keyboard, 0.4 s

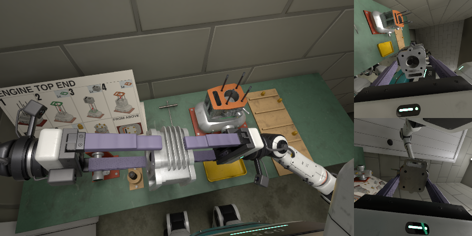R 15 379 107, -94 -31 -15, 30 -95 7, 87. L -55 353 94, 93 34 13, 34 -94 6, 110. Base. Camera 708, 1 90 44, 100 -1 0

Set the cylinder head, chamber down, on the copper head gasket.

R> d17 r31 s20 k4 q11 l9 x10 L> a30 f6 w27
